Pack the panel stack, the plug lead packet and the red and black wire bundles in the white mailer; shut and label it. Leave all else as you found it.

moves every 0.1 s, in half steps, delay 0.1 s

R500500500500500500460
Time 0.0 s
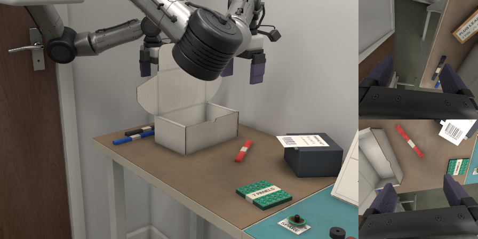C519 R542563515500600500562500421094e515528439 L481585610500600500562500421094e401557619

R494510508500500500460
R487526519500500500460
R474544534500498500500
R465558548
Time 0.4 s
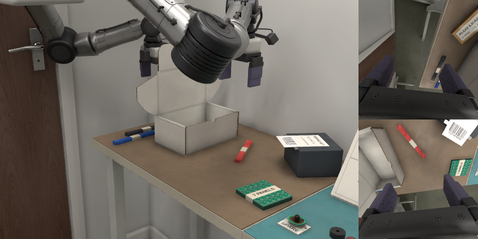C519 R540566518500600500562500421094e515530440 L481585610500600500562500421094e401557618

R461566556500496500500
R459570559
R461570556500496500500
R463570556502496500460
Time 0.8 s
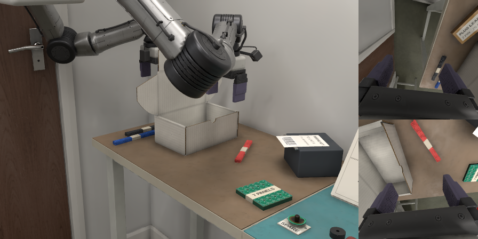C519 R532580529500600500564500423087e511539449 L481585610500600500562500421094e401557618

R471562546502498500460
R480550531500498500460
R489530515500498500466
R496512506
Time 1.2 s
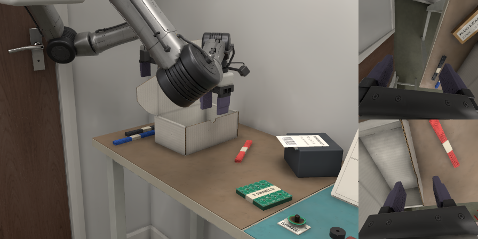C519 R527592537500600500565500424051e507547458 L481585610500600500562500421094e401557619

hold
hold
R500502500
R500516498
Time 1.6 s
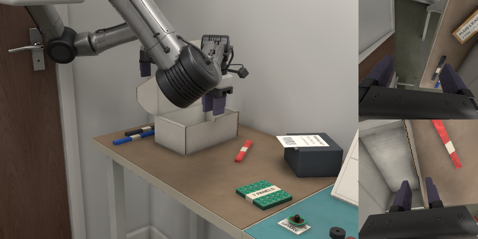C519 R527592538500600500565500424031e507547459 L481585610500600500562500421094e401557619

R498532498
R498542498
R498544500500500498500
R500540502
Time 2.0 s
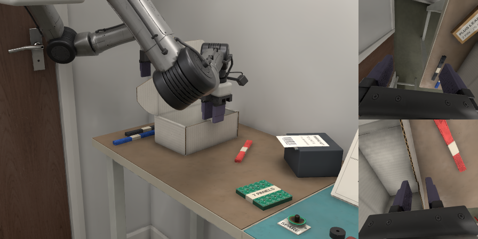C519 R527599538500600500565500424031e505549459 L481585610500600500562500421094e401557618

R500534500
R500522500
hold
hold
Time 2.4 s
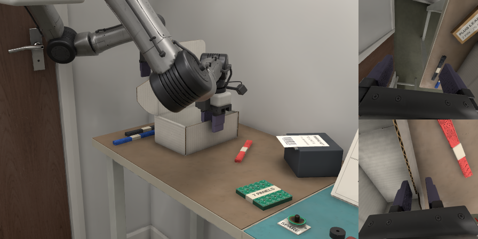C519 R527605538501600500565500424031e503550460 L481585610500600500562500421094e401557619

R500498500500500500470
hold
hold
hold
hold
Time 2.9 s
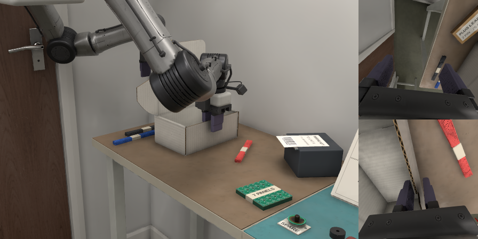C519 R527605538501600500565500424017e503550460 L481585610500600500562500421094e401557619

hold
hold
hold
R493498490500510502500
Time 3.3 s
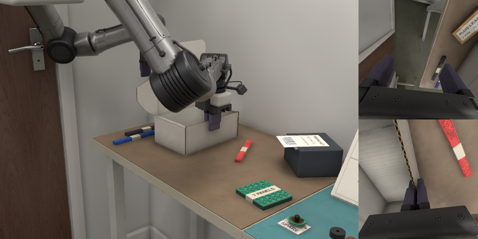C519 R527605538500600500565500424003e503550460 L481585610500600500562500421094e401557619

R485498477500520502500
R474498465500530500500
R467498458500534500500
R463498456500538500500
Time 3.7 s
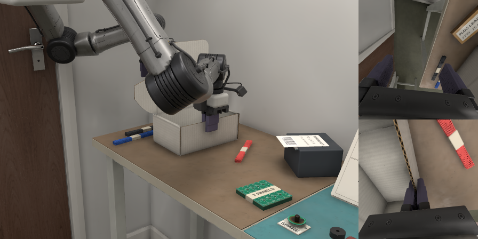C519 R524605534500600500555500417003e501551456 L481585610500600500562500421094e401557619

R465498458500538500500
R466498462500538502500
R464498464500538502500
R464500466500538500500
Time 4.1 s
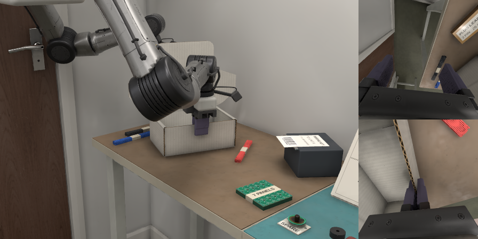C519 R516604525500600500531500405003e493551447 L481585610500600500562500421094e401557619

R464500468500538500500
R464500472500538500500
R464500474500538500500
R467500476500538500500
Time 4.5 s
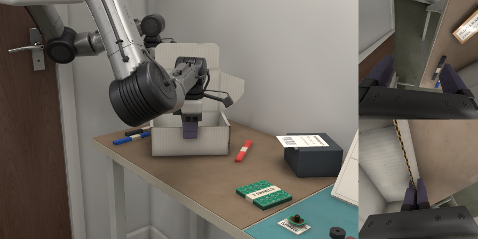C519 R509604519500600500504500400003e485552441 L481585610500600500562500421094e401557619

R467500480500538500500
R467500482500538500500
R467500484500538500500
R467500486500536500500
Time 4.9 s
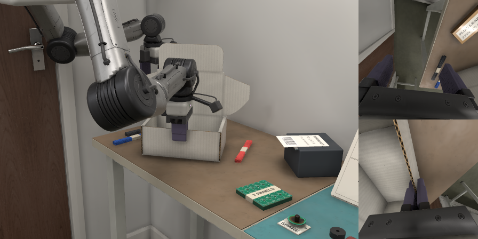C519 R502604514500600500476500403003e475554437 L481585610500600500562500421094e401557619

R469500488500536500500e457506493
R469500492500538500500e458506497
R472500494500538500500
R472500496500538500500
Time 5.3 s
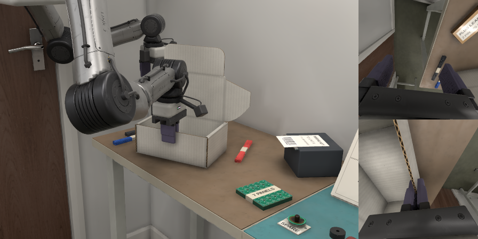C519 R495604511500600500451500413003e466555436 L481585610500600500562500421094e401557619

R474500498500538500500
R476498499500538498500
R478498503500538498500
R478500505500538500500
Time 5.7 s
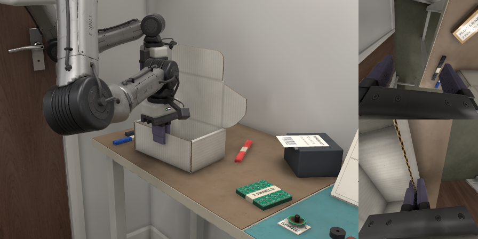C519 R490604511500600500429500430003e455557437 L481585610500600500562500421094e401557619

R480502507500538500500
R482502507500536500500
R485502509500536500500e461508520
R488502509500530500500
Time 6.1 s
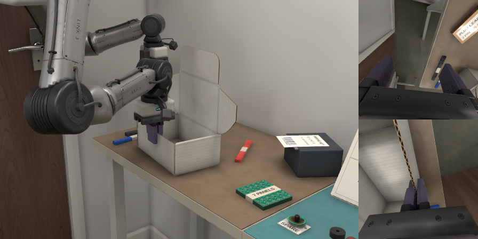C519 R486604512499600500412499452003e445559442 L481585610500600500562500421094e401557618

R492502506500522500527
R496502504500512500500
hold
hold
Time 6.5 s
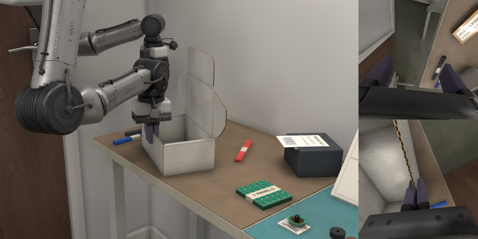C519 R484605514500600500405499467003e440560445 L481585610500600500562500421094e401557618

hold
hold
hold
hold
hold
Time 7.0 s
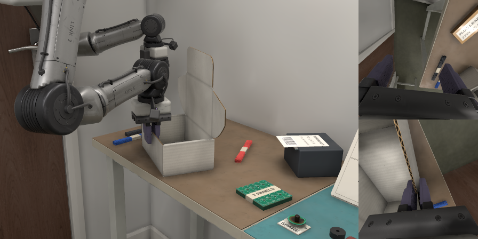C519 R484605514500600500405499467014e440560445 L481585610500600500562500421094e401557619

hold
hold
hold
R500474500
R498448500
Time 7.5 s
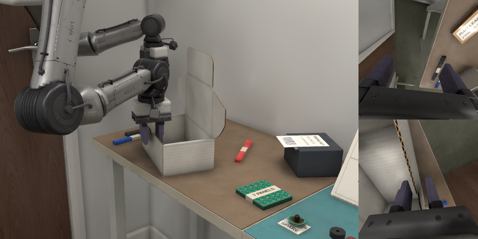C519 R484605514499600500405499467030e440560445 L481585610500600500562500421094e401557619

R500438500
R500446500e510502499
R500468500
R500488500
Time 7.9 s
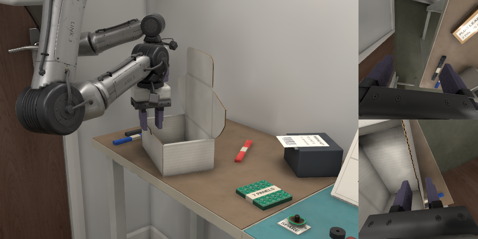C519 R484594514499600500405499468030e441561446 L481585610500600500562500421094e401557619

R500500500500500500500
R500500500
L500498500
R500490500e500490500 L500490500e500490500
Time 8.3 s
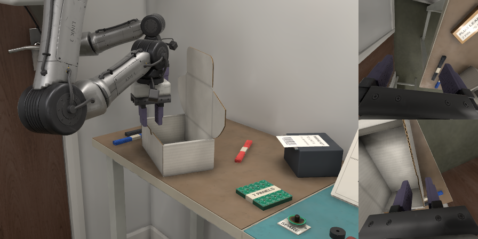C519 R484592514500600500405500468030e441560445 L481585610500600500562500421094e401557619

R500472500e500472500 L500472500e500472500
R500456500e500458500 L500456500e500458500
R500452500e500454500 L502450500e502454500
R500454500e500456500 L500454500e500456500
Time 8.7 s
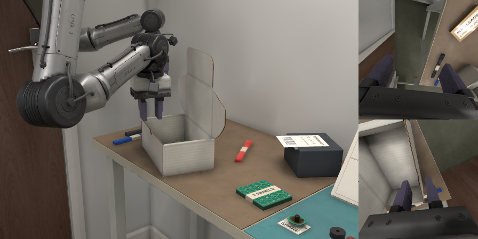C519 R484587513500600500405500468030e441556445 L481580610500600500562500421094e401552619

R500464500e500458500 L500466500e498460500
R500482500e500476500 L500484500
R500496500 L500496500
hold
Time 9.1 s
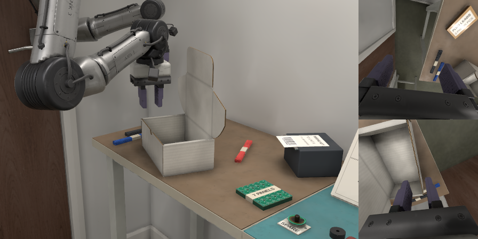C519 R484580514500600500405500468030e441548445 L481573610500600500562500421094e401544619

hold
hold
hold
B502500494
B504500483
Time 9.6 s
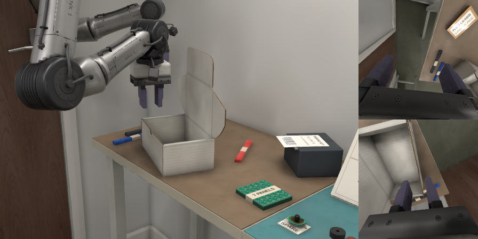C519 R484580513500600500405500468030e441548445 L481573610500600500562500421094e401545619

B508500469
B512500456
B515501445
B517502436
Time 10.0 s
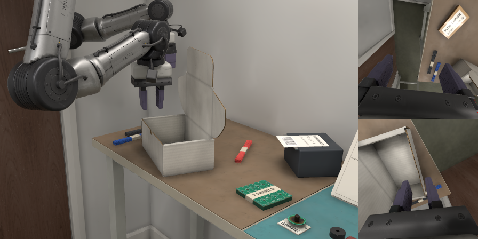C519 R485580509500600500403500475030e437548445 L489573606500600500555500417094e411545621

B519502428
B521503423
B521505421
B521507421
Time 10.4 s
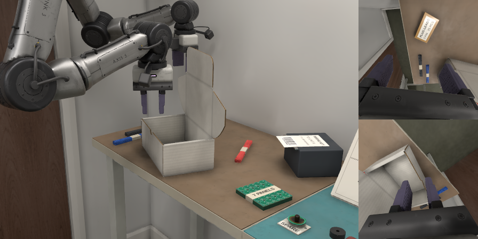C519 R486580499500600500400500495030e427548446 L510573593500600500538500407094e436545623

B520507423
B518507428
B515507436
B512507445
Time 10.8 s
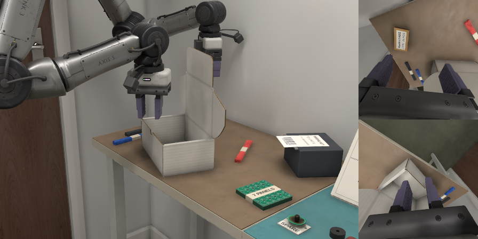C519 R485580490500600500401500517030e414548451 L528573576500600500517500401094e463545622

B510506456
B507505468
B504503482
hold
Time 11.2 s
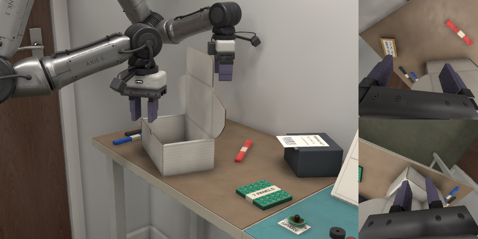C519 R482580486500600500405500530030e407548456 L536573565500600500503500400094e478545619

hold
hold
hold
hold
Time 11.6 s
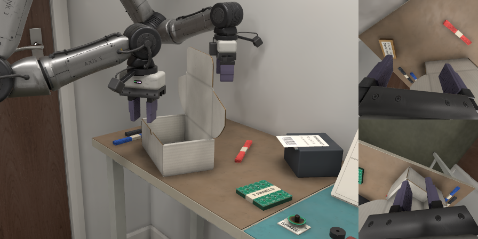C519 R481580485500600500405500531030e406548457 L537573564500600500502500400094e479545619

hold
R525504490500496500540
R553508479500490500540
R584506463500478500540
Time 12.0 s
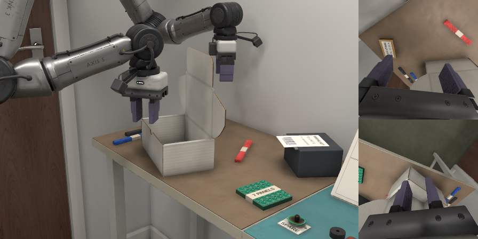C519 R484581484500600500404500529030e408549456 L536573564500600500502500400094e479545619

R598504456500468500540e598508456
R605504452500464500540e605502450
R607504452500462500540e603494452
R607506454500462498540e600490458
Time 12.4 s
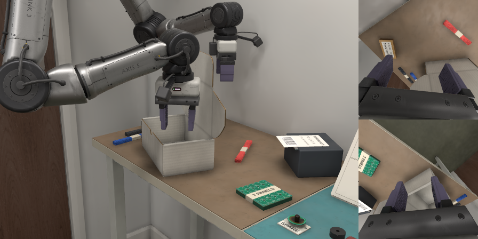C519 R505582475499600500400499507055e427551449 L537573564500600500502500400094e479545619

R608510456500462498535e596484464
R606514458500462500500
R606518462500462500500
R604526470500462498500
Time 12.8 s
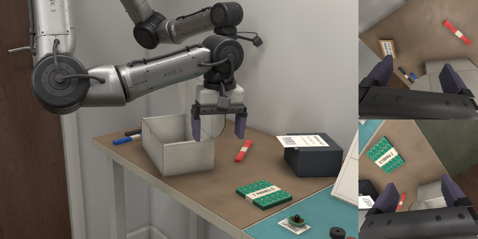C519 R527584466499600500402499480091e447548441 L537573564500600500502500400094e479545619

R601538478500462498500
R591556485500462498500
R578570491500466498500
R548572497500476500500
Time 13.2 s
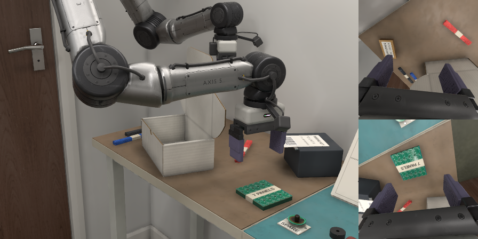C519 R547593461500600500411500454094e466544441 L537573564500600500502500400094e479545619

R522562503500488500500
R506538502
hold
hold
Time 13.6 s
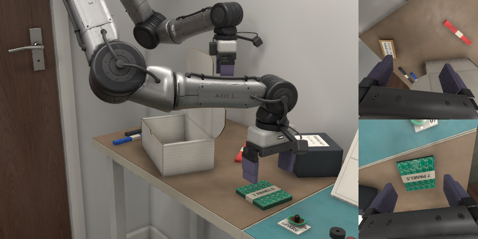C519 R552604461500600500415500447094e473543445 L537573564500600500502500400094e479545619

hold
hold
hold
R500522502
R500542502
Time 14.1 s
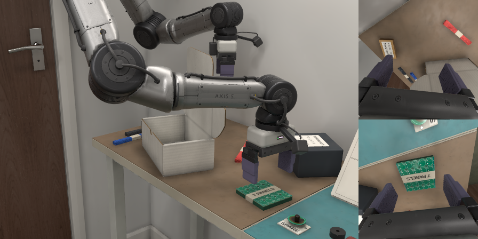C519 R552604461500600500415500447094e473543445 L537573564500600500502500400094e479545619

R498554504
R500550502
R500542500
R500530500500500498500
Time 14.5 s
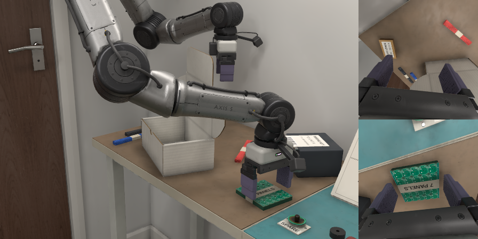C519 R552615461500600500415500447094e474544449 L537573564500600500502500400094e479545619

R500516500
R500506500
hold
R500500500500500500485
R500500500
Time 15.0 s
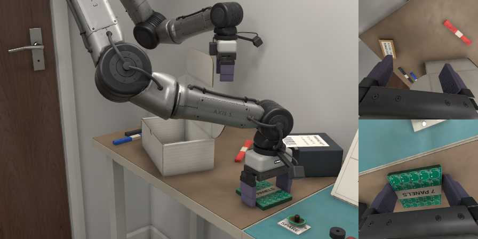C519 R552618461500600500415500447094e475544451 L537573564500600500502500400094e479545619

hold
hold
hold
hold
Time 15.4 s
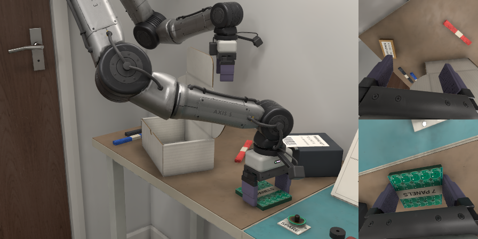C519 R552618461500600500415500447086e475544451 L537573564500600500502500400094e479545619

R500500500500500500492
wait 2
R500474500 L489516517500500500482
R498446498 L476536535500498500500
R489418489500502500500e477492455 L461556554500494500500
R474406475500504502500 L454566563500490500500
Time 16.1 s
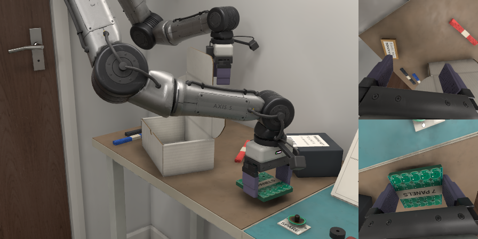C519 R551610461501600500415501447086e473544449 L534577569500600500503500400091e475545622

R450408465502506502500 L450570569500486500500
R426424464502508502500 L450570571500486500500
R403448482500510500500 L450570573500486500500
R394466506500510500500 L454568571500488500500
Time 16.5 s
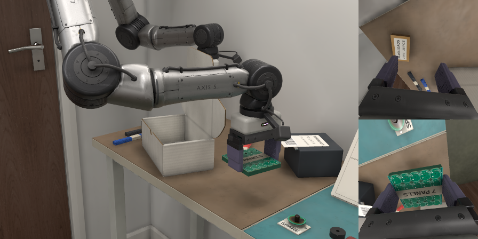C519 R540593455501600500413501451086e463542437 L524592583500600500512500401076e461547633

R392480535500510502500 L467558556500490500500
R399488556500508502500 L478546539
R414494577500508502500 L491526519
R427498592500508502500
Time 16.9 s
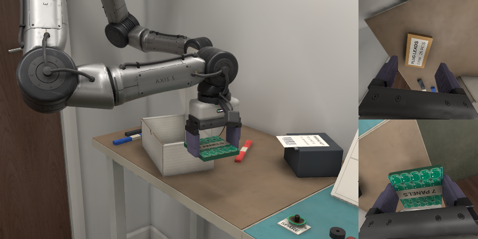C519 R519589463501600500410500457086e444544433 L517603594500600500518500402076e451547639

R442500606500506500500e469526546
R452500609500506500500e481526555 L500500500500498500500
R463502612502506500500e490528567
R469504616502506502500e497530576
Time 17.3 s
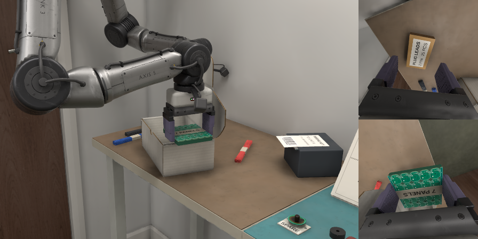C519 R507589484500600500408500462086e437549442 L517603594500600500519500402076e450547640

R473506618500506502500e501528580
R479508611500506500500e503524578
R483510591
R488512567502502500500
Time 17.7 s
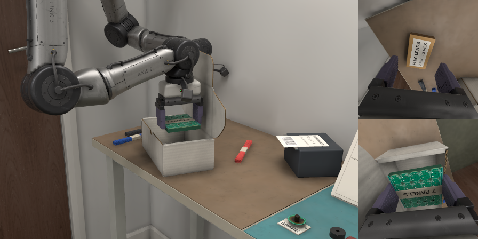C519 R502590508500600500406500465086e437554458 L517603594500600500519500402076e450547640

R494508534
hold
hold
hold
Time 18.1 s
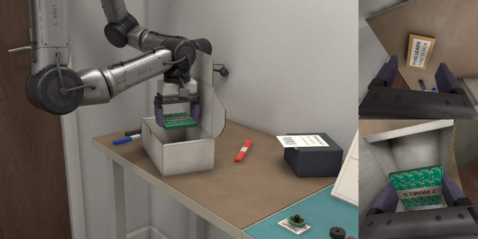C519 R501592514500600501406500466086e437556465 L517603594500600500519500402076e450547640

R500524502498502500500
R500550502498504500500
R498570502
R500576500
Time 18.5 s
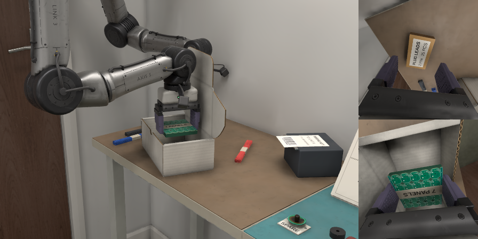C519 R501599515500600500405499468086e436556466 L517603594500600500519500402076e450547640

R500574500e500500500
R500564500e504500500
R502548498
R500532498500500498510
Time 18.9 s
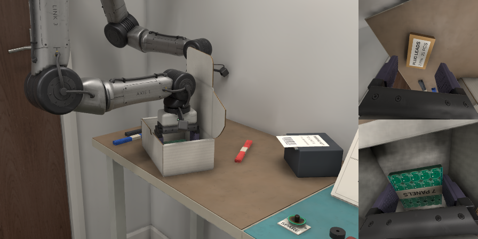C519 R501614515500600500405499468086e436556467 L517603594500600500519500402076e450547640

R500516500500500498506
hold
hold
hold
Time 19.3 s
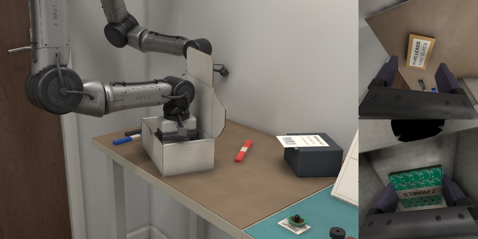C519 R501617515501600500405500467090e436556467 L517603594500600500519500402076e450547640

hold
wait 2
R500476500 L502520500
R500448500 L502542500
R500422500 L500552498502502500500
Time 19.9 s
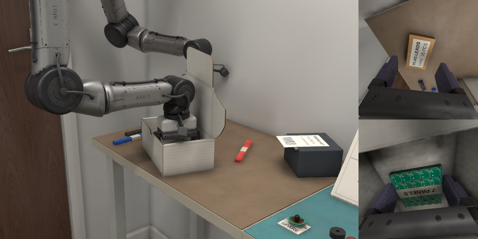C519 R501615515500600500405500468092e436556467 L518605594500600500519500402076e450547639

R500410498e504498492 L500550498
R500418498e508498492 L500542500
R502436494e508498492 L502530500500500498471
R494458472 L500516500
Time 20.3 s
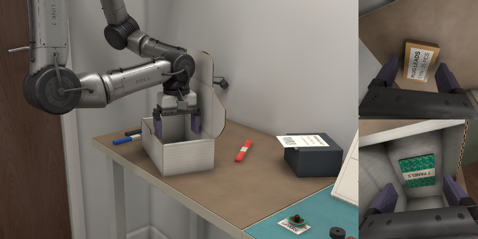C519 R501598514501600500405501467092e436556465 L517615594500600501518501402076e451548636

R487472447
R479482417
R476484403 L500500498
R474484397e461470418
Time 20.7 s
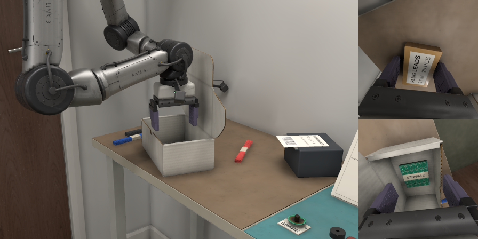C519 R499591505501600500405500467092e432554458 L518617594501600501518500402065e450549635

R470484400e459464416
R468484398e455458419
R468484400e453450423
R468486400e453446425
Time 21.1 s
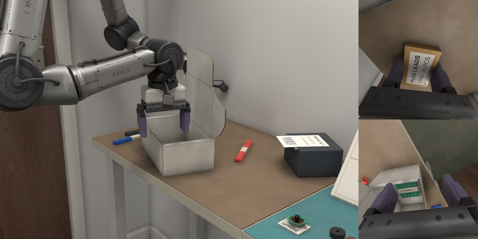C519 R492588483501600500405501468092e423547441 L518617594500600501518500402053e451549635

R470484404e456442431
R475486421e465450444
R485488445
R492496470
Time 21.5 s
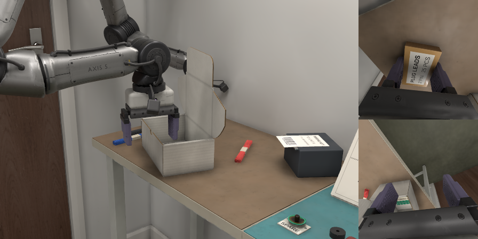C519 R486584464501600500405501467092e414535426 L517617594500600501518500402053e451549635

hold
hold
hold
L500480500
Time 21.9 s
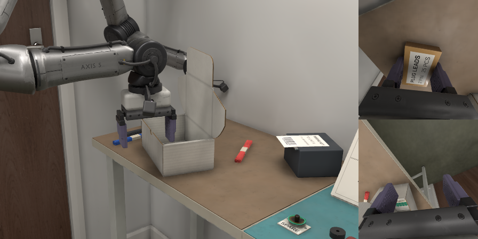C519 R485584460501600500405500467092e412533424 L518617594500600501518500402053e451549635

L496460498500502500500
L475452487500510502500
L450456473500520502500
L425458456500530500500
